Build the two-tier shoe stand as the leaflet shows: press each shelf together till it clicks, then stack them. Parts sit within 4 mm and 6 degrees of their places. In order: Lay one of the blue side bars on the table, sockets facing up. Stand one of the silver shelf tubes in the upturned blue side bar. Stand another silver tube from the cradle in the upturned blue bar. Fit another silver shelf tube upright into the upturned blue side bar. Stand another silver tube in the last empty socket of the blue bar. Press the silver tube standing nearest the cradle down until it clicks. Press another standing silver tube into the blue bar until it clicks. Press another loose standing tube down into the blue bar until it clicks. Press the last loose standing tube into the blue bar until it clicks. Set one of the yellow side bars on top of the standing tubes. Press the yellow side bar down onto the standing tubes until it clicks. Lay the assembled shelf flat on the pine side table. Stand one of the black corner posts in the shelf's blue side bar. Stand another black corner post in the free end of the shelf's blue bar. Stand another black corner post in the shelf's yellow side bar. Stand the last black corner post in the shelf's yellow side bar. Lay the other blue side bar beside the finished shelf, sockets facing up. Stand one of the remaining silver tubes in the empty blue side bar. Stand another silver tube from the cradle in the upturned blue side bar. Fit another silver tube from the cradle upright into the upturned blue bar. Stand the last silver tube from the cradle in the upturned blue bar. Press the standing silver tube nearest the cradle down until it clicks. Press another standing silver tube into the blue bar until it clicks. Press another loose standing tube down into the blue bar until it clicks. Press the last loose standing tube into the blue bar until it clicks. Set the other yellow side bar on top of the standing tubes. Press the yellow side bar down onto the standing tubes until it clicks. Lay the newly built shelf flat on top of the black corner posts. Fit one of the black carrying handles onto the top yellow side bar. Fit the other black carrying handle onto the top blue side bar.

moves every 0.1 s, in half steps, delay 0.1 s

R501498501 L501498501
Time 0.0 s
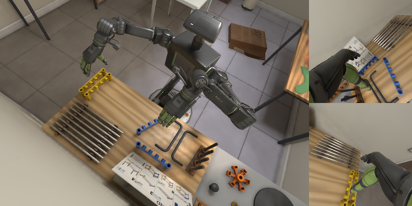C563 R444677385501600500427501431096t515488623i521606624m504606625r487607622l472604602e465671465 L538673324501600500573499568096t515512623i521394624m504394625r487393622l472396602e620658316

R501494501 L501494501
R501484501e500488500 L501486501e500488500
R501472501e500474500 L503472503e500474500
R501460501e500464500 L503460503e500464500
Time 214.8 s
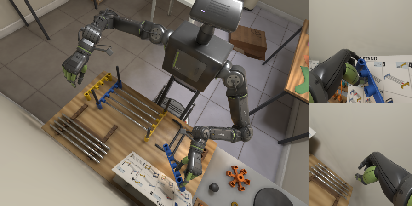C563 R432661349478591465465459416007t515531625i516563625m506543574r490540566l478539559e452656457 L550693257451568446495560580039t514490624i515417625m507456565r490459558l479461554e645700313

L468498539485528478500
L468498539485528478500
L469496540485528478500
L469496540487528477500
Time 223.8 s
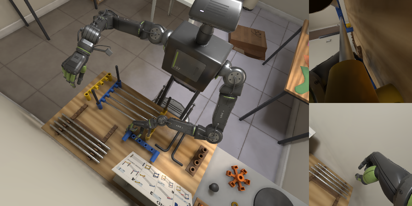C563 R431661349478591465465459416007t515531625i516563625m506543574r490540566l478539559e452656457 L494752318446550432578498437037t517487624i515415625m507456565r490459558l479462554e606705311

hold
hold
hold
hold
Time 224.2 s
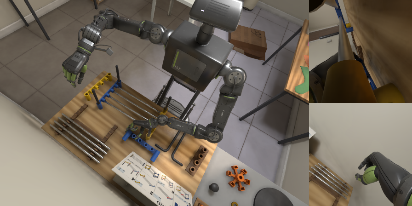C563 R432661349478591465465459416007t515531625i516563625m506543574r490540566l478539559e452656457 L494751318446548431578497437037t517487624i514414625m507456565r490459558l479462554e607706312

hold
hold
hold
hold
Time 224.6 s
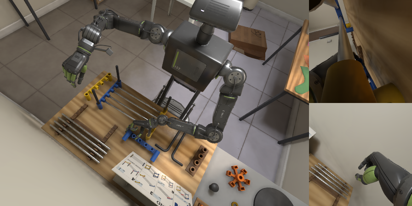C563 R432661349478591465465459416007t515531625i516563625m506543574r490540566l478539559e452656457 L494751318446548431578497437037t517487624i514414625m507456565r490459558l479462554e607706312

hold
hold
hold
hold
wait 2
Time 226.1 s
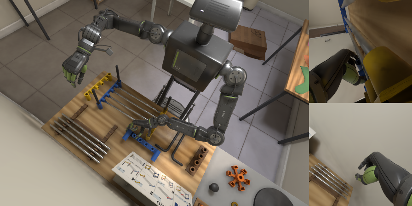C563 R432661349478591465465459416007t515531625i516563625m506543574r490540566l478539559e452656457 L494748318449557436577498436037t517487624i514414625m507456565r490459558l479462554e605700306

L500494506512498489500
L501498507512498489500
L501502507510498488500
L501504507510498488500
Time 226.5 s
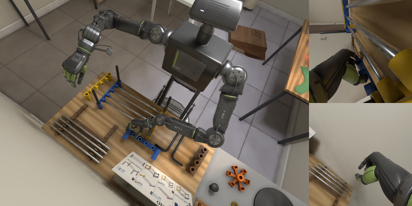C563 R431661349478591465465459416007t515531625i516563625m506543574r490540566l478539559e452656457 L494747320454567441577498437037t517487624i514414625m507456565r490459558l479462554e601695302

L500504506509498489500
L501506504509498489500
L501512504506498492500
L501520501
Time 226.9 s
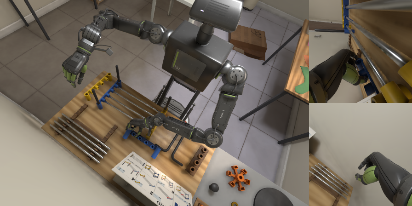C563 R431661349478591465465459416007t515531625i516563625m506543574r490540566l478539559e452656457 L494749321461575446578495438037t517487624i514414625m507456565r490459558l479462554e597691301

L503522500
L503520500
L503520500
R503498500 L503518500
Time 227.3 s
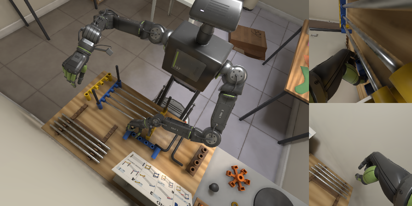C563 R432661349478591465465459416007t515531625i516563625m506543574r490540566l478539559e452656457 L494754321463576446578494438036t515486624i514414625m507456565r490459558l479462554e596693303

L501510501
hold
hold
hold
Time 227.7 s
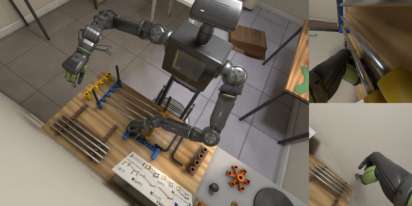C563 R431661349478591465465459416007t515531625i516563625m506543574r490540566l478539559e452656457 L494756321463575446578494438036t513486624i515414625m507456565r490459558l479462554e596694304

Lt502488499i501511500
Lt500501500i500501500
L501500499t500502500i500498500
Lt500504500i500496500
L503498500501500501500t501510500i500493500m500500502r500500502l500500501
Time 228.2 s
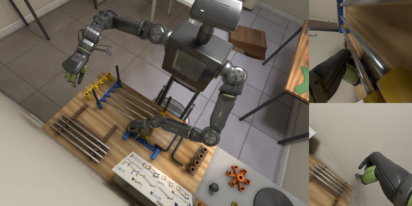C563 R431661349478591465465459416007t515531625i516563625m506543574r490540566l478539559e452656457 L494757321463576446578494438040t513489624i515412625m507456565r490459558l479462554e596694304

Lt502510500i500495500m500500505l500499503
Lt502509500i501500500m500500506
Lt503505500m500500506r500500502l501499503
Li500502500l501499503
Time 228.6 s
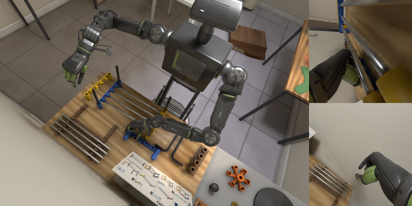C563 R432661349478591465465459416007t515531625i516563625m506543574r490540566l478539559e452656457 L494757321463576446578495438053t514500624i515408625m507456571r490459560l478462557e596695304

Lt502500500r500500502l500500502
L505490506m500500501r500500502l500500501
L511478512t502498500r500500502e500488492
L514466517t500497500r500500502
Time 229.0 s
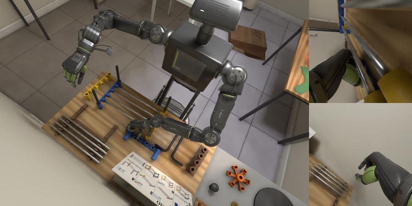C563 R431661349478591465465459416007t515531625i516563625m506543574r490540566l478539559e452656457 L494755322463576446578495438053t516500624i515409625m507456574r490459563l478461559e596694304

L518460522r500500502
L519448520r500500502
L517426512t499499500
L515408508
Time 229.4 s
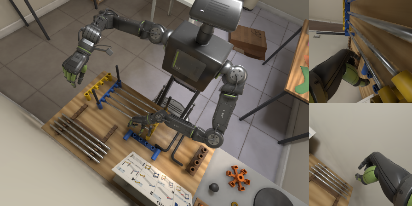C563 R432661349478591465465459416007t515531625i516563625m506543574r490540566l478539559e452656457 L498745326463576446578495438050t516498624i515409625m507456574r490459565l479461559e598691301

L517400506
L517398506
L517398506e492440474
L517400506
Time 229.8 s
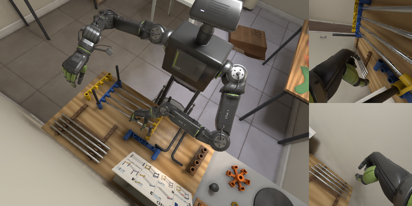C563 R431661349478591465465459416007t515531625i516563625m506543574r490540566l478539559e452656457 L501724327462576446578495438050t515497624i515409625m507456574r490459566l479461559e599681295

L515398508
L521402508
L532410508
L552436512
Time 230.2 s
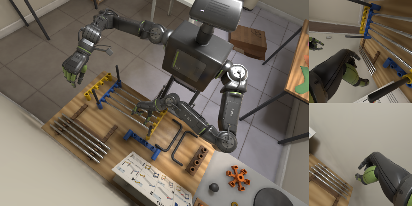C563 R431661349478591465465459416007t515531625i516563625m506543574r490540566l478539559e452656457 L505703329462576446578495438050t515497624i515409625m507456574r490459566l479461559e598669290

L579476517
L579522514
L554566507e545538504
L528592504e536556512
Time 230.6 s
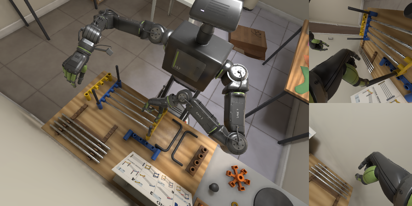C563 R432661349478591465465459416007t515531625i516563625m506543574r490540566l478539559e452656457 L519701332462576446578495438050t515497624i515409625m507456574r490459566l479461559e607666288

L518598502e533564518
L518596502e535560522
L518594502e535554522
L518580502
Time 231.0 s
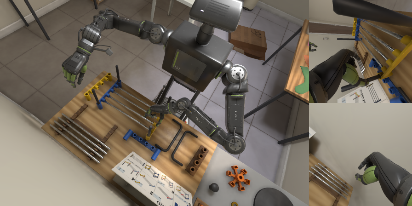C563 R431661349478591465465459416007t515531625i516563625m506543574r490540566l478539559e452656457 L523723332463576446578495438050t515497624i515409625m507456574r490459566l479461559e615679292

L516560502
L508536500
L504514499
hold
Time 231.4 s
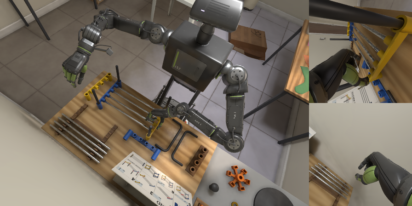C563 R432661349478591465465459416007t515531625i516563625m506543574r490540566l478539559e452656457 L525734332463576446578495438050t515497624i515409625m507456574r490459566l479461559e620686296

hold
hold
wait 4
B500504500
B500515500
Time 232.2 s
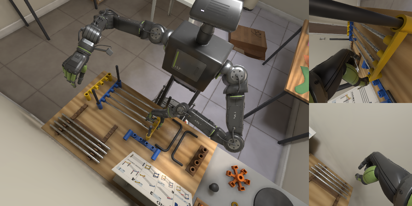C563 R432661349478591465465459416007t515531625i516563625m506543574r490540566l478539559e452656457 L525734332463576446578495438050t515497624i515409625m507456574r490459566l479461559e620686296

B500525500
L511498495 B500527500
L510498496 B500518500
hold
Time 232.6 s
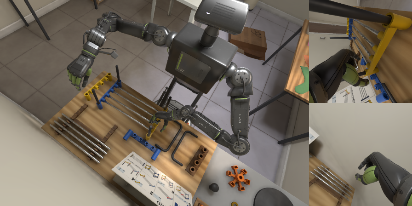C563 R439661344477591465465459416007t515531625i516563625m506543574r490540566l478539559e459656452 L533734327463576446579495438050t515497624i515409625m507456574r490459566l479461559e628686291

hold
hold
hold
hold
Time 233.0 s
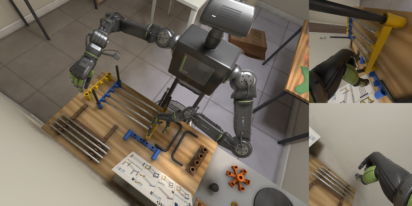C563 R439661344478591465465459416007t515531625i516563625m506543574r490540566l478539559e461655452 L533734327463576446578495438050t515497624i515409625m507456574r490459566l479461559e628687290

hold
hold
hold
hold
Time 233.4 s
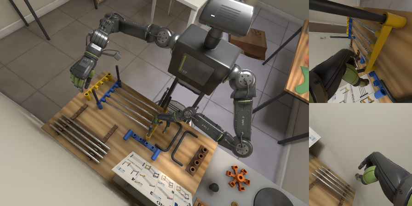C563 R441660343477591465465459416007t515531625i516563625m506543574r490540566l478539559e460656451 L534734326463576447578495438050t515497624i515409625m507456574r490459566l479461559e629686290

R501496504 L501498501
R512478513501502499500 L504498499503494506500
R523458525501504499500 L509496497508488512500
R533436541502506496500 L514496498511482517500
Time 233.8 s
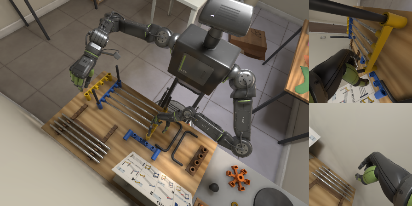C563 R440659345478591465464459416007t515531625i516563625m506543574r490540566l478539559e460655452 L533734326462576446579496439050t515497624i515409625m507456574r490459566l479461559e629687291

R537422553503506494500 L514496498514478520500
R538416558503506494500 L514496498516476523500
R538416558504508496500 L513496496515476525500
R539416556506508495500 L513496496515476525500
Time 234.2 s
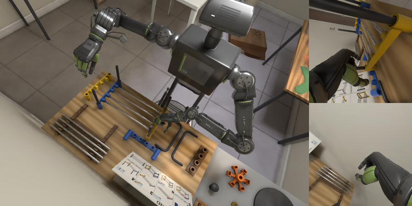C563 R447644355479592468459462417007t515531625i516563625m506543574r490540566l478539559e461650455 L536733326460576448587514453050t515497624i515409625m507456574r490459566l479461559e638694296

R535418552506508492500 L511496495515474525500
R526430536510512490500 L513496493513474523500
R514446515516516491500e475462409 L514496495513476523500e531526539
R498466486524518497500e484448416 L513496496515476525500e528524539
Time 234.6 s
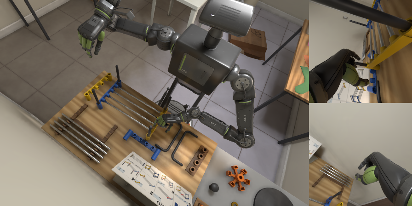C563 R454627366482595473451468419007t515531625i516563625m506543574r490540566l478539559e456649442 L538733325456574448590534473050t515497624i515409625m507456574r490459566l479461559e647702306

R486486464530518502500e492444430 L513496496515474525500
R483496456532514508500e500440450 L513496496516474523500
R483506458531510515500e505444470 L513496496515476525500
R483538464522504515500e504474502 L514496498513476523500
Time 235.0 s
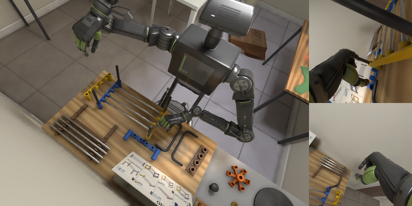C563 R451623361480598496441484420007t515531625i516563625m506543574r490540566l478539559e454637427 L540732324453572448585552495050t515497624i515409625m507456574r490459566l479461559e653707315

R481574465512500510500e501508524 L513496499513476523500
R480596470507498507500e498532527 L511496498515474525500
R481602471e498538521 L511496498516474523500
R483600470501498504500e498538518 L513496496515474522500
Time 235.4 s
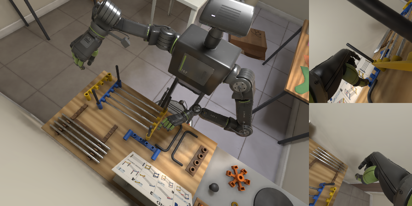C563 R446637354471595508441489420007t515531625i516563625m506543574r490540566l478539559e455636429 L543731323450569447574566516050t515497624i515409625m507456574r490459566l479461559e656712325

R485598470501500504500e498536513 L513496496513476523500
R485598470501500504500 L513496496513476523500
R485598470 L511496498515478522500
R484598471503498503500 L510496499511482517500
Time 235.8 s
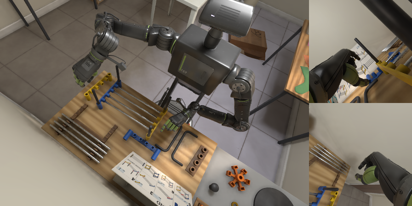C563 R442660348469594510442489419007t515531625i516563625m506543574r490540566l478539559e454644432 L545731322449566445556574537050t515497624i515409625m507456574r490459566l479461559e657715333

R484598471 L507498499507486513500
R484598468501500504500
R484598468501500504500 L503498500501498501500
R485598470503498503500
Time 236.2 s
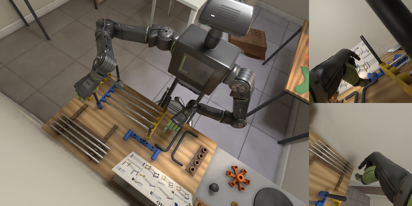C563 R438682341467594511443490419007t515531625i516563625m506543574r490540566l478539559e454652430 L546730322448564444545576546050t515497624i515409625m507456574r490459566l479461559e656717338

R484598471503498503500
R482596473501500504500
R484598471501500504500
R485598470501498504500e505534468
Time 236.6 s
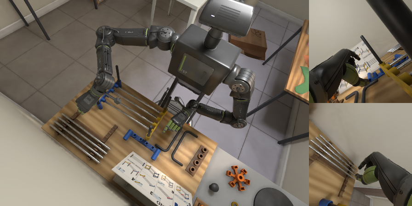C563 R434704335465593513443490418007t515531625i516563625m506543574r490540566l478539559e454660425 L546730322448565444545576547050t515497624i515409625m507456574r490459566l479461559e656717338

R484598471501498504500e507534463
R483596470501500504500e510538461
R484598471501500504500
R484594471501498504500 L503498500
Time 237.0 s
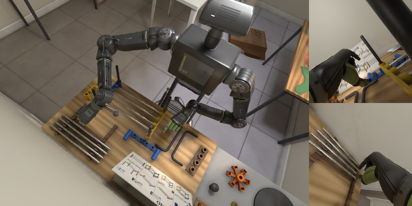C563 R429726328462592515444490418007t515531625i516563625m506543574r490540566l478539559e456668417 L546730322448565444545576547050t515497624i515409625m507456574r490459566l479461559e656717338

R485588473501498504500
R488568478
R492546486500500503500
R496522493
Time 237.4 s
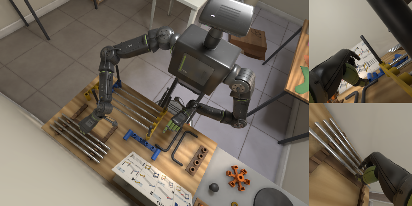C563 R426746322460590516445490417007t515531625i516563625m506543574r490540566l478539559e460677408 L546730321448565444545576547050t515497624i515409625m507456574r490459566l479461559e656717338

hold
R503496500500500500500
hold
R500498500
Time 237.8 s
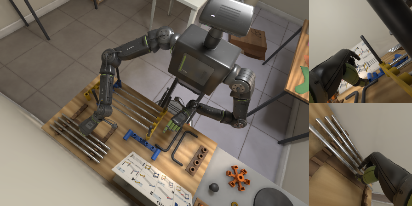C563 R425749322460590516445490417007t515531625i516563625m506543574r490540566l478539559e461679406 L546730322448565444545576547050t515497624i515409625m507456574r490459566l479461559e656717338

R496510501
R491522503
R490526504
R490522507
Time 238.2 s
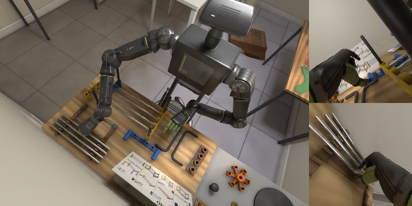C563 R424752322460590516445490417007t515531625i516563625m506543574r490540566l478539559e461680405 L546730321448565444545576547050t515497624i515409625m507456574r490459566l479461559e656717338

R496510504e500500494
hold
hold
hold
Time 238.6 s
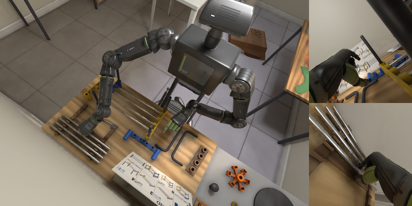C563 R423755322460590516445490417007t515531625i516563625m506543574r490540566l478539559e462681405 L546730322448565444545576547050t515497624i515409625m507456574r490459566l479461559e656717338

hold
hold
R500496500
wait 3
Rt500506500i500496500
hold
